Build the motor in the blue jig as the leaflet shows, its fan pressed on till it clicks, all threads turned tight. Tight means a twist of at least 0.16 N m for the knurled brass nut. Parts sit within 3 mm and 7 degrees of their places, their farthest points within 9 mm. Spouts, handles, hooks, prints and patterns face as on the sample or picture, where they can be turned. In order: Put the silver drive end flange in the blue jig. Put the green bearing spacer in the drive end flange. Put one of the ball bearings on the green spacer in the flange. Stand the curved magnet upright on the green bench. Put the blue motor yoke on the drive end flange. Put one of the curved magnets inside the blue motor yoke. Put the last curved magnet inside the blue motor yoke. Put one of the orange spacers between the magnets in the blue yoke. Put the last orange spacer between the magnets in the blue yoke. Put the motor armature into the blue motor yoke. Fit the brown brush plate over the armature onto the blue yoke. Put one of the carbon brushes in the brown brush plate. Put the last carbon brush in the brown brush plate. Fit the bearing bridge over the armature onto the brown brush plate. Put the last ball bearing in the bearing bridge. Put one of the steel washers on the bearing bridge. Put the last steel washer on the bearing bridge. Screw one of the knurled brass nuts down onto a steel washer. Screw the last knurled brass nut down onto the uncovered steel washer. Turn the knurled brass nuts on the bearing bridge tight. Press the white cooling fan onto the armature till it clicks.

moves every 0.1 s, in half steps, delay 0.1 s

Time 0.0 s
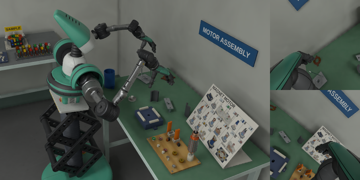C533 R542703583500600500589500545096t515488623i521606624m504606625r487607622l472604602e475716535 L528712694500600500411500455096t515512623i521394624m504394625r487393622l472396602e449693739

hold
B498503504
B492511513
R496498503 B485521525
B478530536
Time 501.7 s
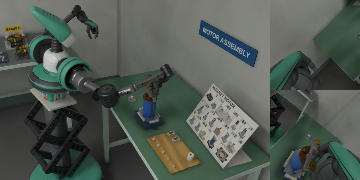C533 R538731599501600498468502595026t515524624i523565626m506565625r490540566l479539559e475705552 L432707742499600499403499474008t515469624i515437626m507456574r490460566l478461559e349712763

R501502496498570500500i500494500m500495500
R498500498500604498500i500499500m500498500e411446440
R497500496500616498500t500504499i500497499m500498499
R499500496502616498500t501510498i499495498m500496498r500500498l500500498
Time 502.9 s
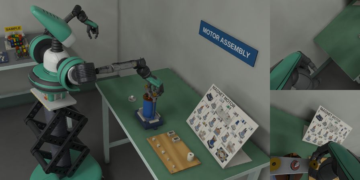C533 R539731599500600499599500483017t516530624i524562625m506563626r490541559l479540554e449671547 L432707742499600499403499474008t515469624i515437626m507456574r490460566l478461559e349712763

R498504490496618499500e570460576
R496502491496620499500e573470584
R498502490498620500500t497513496m500494497r500501499l500501499e572480586
R498502492498620500500e566490589
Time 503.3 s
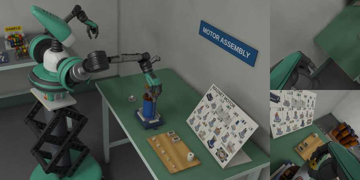C533 R539731599501600498553498415017t517528624i525561625m506560624r490541557l478541552e462663562 L432707742499600499403499474008t515469624i515437626m507456574r490460566l478461559e349712763

R498500492496620501500t498515496i498493498m500497499r499501499e561498584
R498500492496620501500e555510575
R498500492496620501500e549520564
R498500492498618498500t503517496i499496499r500501500e544528548
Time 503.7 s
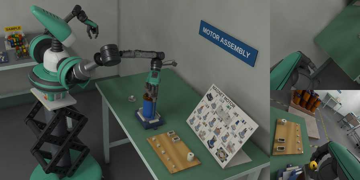C533 R539731599500600499468499405017t512526624i524558625m506560625r490542556l478542551e475663579 L432707742499600499403499474008t515469624i515437626m507456574r490460566l478461559e349712763

R498500492498600498500
R499500494498556500500t506518495
hold
Rt507517495i499496498m500495498
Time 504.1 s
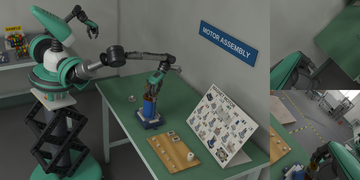C533 R539731600500600498422499437017t511527624i524559625m506561625r490543556l478542551e482667586 L432707742499600499403499474008t515469624i515437626m507456574r490460566l478461559e349712763

hold
R500500492t504510498i499497499m500497499
Rt500502500i500499500m500499500
Rt499499500i500501500m500501500
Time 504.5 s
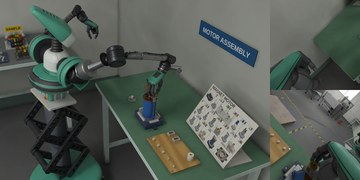C533 R539731600500600498422499437018t512527624i523559625m506561625r490543556l478542551e482668586 L431707742499600499403499474008t515469624i515437626m507456574r490460566l478461559e349712763

Rt500499500m500502500
Rt501499500i500503501m500503500
Rt501499500i500503501m500503500
Rt501499499i500503500m500503500
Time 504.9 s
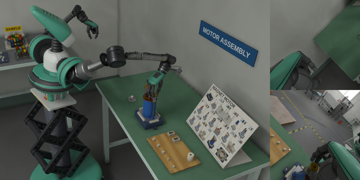C533 R539731599500600498422499437024t510523624i523561625m506564625r490543556l478542551e482668586 L432707742499600499403499474008t515469624i515437626m507456574r490460566l478461559e349712763

hold
hold
Rt501500500
R498498502500490500500
R499498504500466500500
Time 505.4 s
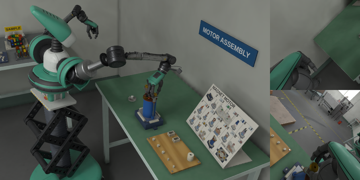C533 R539731599500600498422499437027t511522623i523563625m506566625r490543556l478542551e482668586 L432707742499600499403499474008t515469624i515437626m507456574r490460566l478461559e349712763

R499498506502438498500i500502500m500501500r500500501l500500501
R499498504502410500500t502502501i500504500m500502500r500498503l501498503
R498498500500394500500t503503501r500497504l500499503
R498500500500388500500r500497504l501498505e452482442
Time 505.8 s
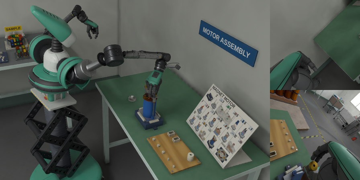C533 R539731600501600498456499410028t512522624i523565625m506567625r490542557l478541552e478664582 L432707742499600499403499474008t515469624i515437626m507456574r490460566l478461559e349712763

R498500502500386500500t502502500i500501500r500499506
R498500502500386502500r500501504l501499504
R498500502500386502500r500501503e441514416
R498500502500386500500
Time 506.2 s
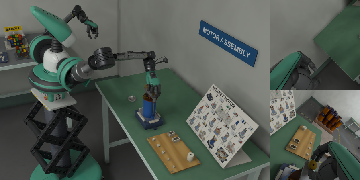C533 R539731599501600498537498407027t515525624i523568625m506568625r490540564l479539558e467663567 L431707742499600499403499474008t515469624i515437626m507456574r490460566l478461559e349713764

R499500504500388500500r500500501l500500501e430526422
R499500504500388500500r500500501
R500498502500390500500
R500496502500396500500
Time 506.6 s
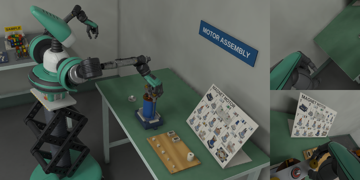C533 R538731599501600498594499466027t515525624i523568625m506568625r490540565l478539559e453669551 L431707742499600499403499474008t515469624i515437626m507456574r490460566l478461559e349712763

R500496500500402500500
R502496500500406500500
R502498500500406500500
R502498500500402500500
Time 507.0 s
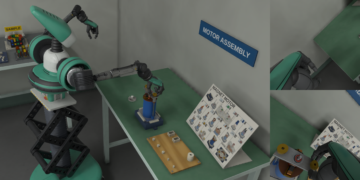C533 R538731599501600498593500538027t515525624i523568625m506568625r490540566l478539560e447680542 L431707742499600499403499474008t515469624i515437626m507456574r490460566l478461559e349712764

R502498500500396500500
R502498500498392500500
R502498500498388500500
R502498498498386500500
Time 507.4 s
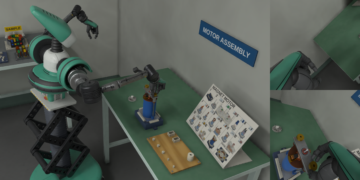C533 R538731599501600498542502591028t515525624i523568625m506568625r490540566l478539560e457694541 L431707742499600499403499474008t515469624i515437626m507456574r490460566l478461559e349712763

R500500498498386500500t500501500
R500502498498406502500
R500502500498450502500
hold
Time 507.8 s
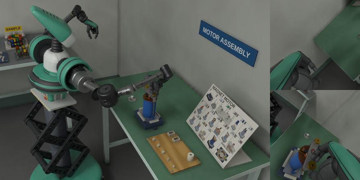C533 R538731599501600499465501594028t515525624i523568625m506568625r490540566l478539560e476706552 L432707742499600499403499474008t515469624i515437626m507456574r490460566l478461559e349712763

R497498496t500502500
hold
R499500496498502500500t500501500i500496500m500495500
R499502494498504500500t500500499
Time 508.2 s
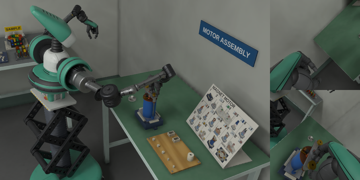C533 R538731599501600499459502591027t515525625i523568625m506568625r490540566l478539560e477707554 L431707742499600499403499474008t515469624i515437626m507456574r490460566l478461559e349712763

R499502494500526502500t500499500i500496500m500495500
R497500496500570500500t500499500i500496500m500495500
R498500498500604500500i500501500m500499500
R496500499500616498500t500505499i500499499m500498498e401438442
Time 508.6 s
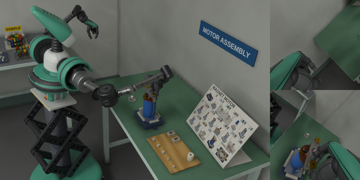C533 R538732598500600498482502598023t515525624i524564625m506563626r490540566l478539560e471703549 L432707742499600499403499474008t515469624i515437626m507456574r490460566l478461559e349712763

R498500498500616498500t501511498i499496499m500495497r500500497l501500498
R500500498502612498500t501516496i499493498m500491496l501500497
R500502498502608498500r500500497
R497502496502602498500t501513496i499492498m499489496r500500497l501500497
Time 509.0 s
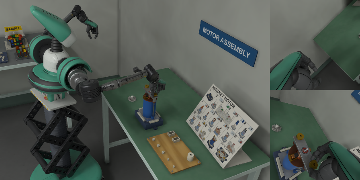C533 R538732598500600497561502579018t515530623i523562625m506564625r490540564l479539558e453690540 L431707742499600499403499474008t515469624i515437626m507456574r490460566l478461559e349712763

R497502496500598500500r500500497
R497504496500596500500r500500497l500501498
R499504496498596498500m500489496r500501497l500500498
R497504494498598500500e523434557
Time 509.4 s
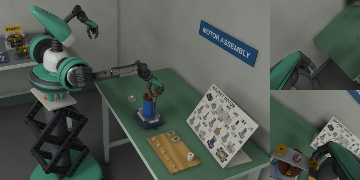C533 R538731598500600498598500518017t516531623i524563625m506563625r490540560l479539555e446673545 L432707742499600499403499474008t515469624i515437626m507456574r490460566l478461559e349712763

R497504493498608500500r500501498l500501498
R498504492498616500500e568478558
R498504492496618501500
R498502490496620501500t498513496i498491497m500492497r499501499l500501499
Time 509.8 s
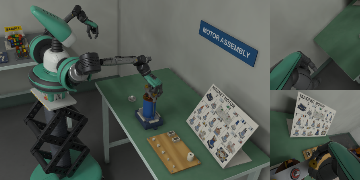C533 R539731599500600499583499445017t517530623i524563625m506562625r490541558l479540552e455663557 L431707742499600499403499474008t515469624i515437626m507456574r490460566l478461559e349712763

R498502490496620501500e570486586
R498502490496620501500i499493498m500495498r500501499l500501499e562492588
R496500491496620501500e556504579
R496500491498620500500i499496499m500496499r500501499e552516567
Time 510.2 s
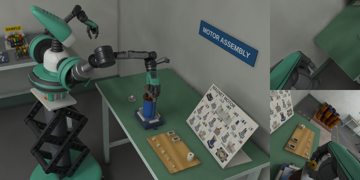C533 R539731599500600499512499401017t516527624i524560624m506559624r490542557l478541551e471661574 L432707742499600499403499474008t515469624i515437626m507456574r490460566l478461559e349712763

R498500490498620500500e545518563
R498500490496604501500e535520546
R498500492496560501500
R498500492498522500500
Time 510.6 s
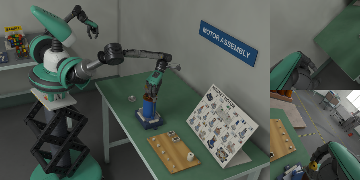C533 R539731600500600498435499424018t512527624i523559624m506560625r490543556l478542551e480665586 L432707742499600499403499474008t515469624i515437626m507456574r490460566l478461559e349712763

Rt505518496i499498499m500495497
hold
Rt504511498m500497499
Rt500503499i500499500m500499500
